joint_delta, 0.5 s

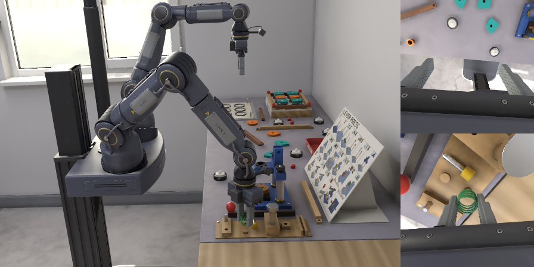R joints 18 45 -5 95 -26 36 -40, 472 -352 54, -1 0 -100, 64 -77 -1, 31. L joints -12 23 0 70 -20 91 12, 496 218 411, 0 0 -100, 0 -100 0, 110. Torso joints 578. Base. Camera 408 -1522 772, -5 94 -34, 100 4 -5

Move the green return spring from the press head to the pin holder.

R504514496497496486501497
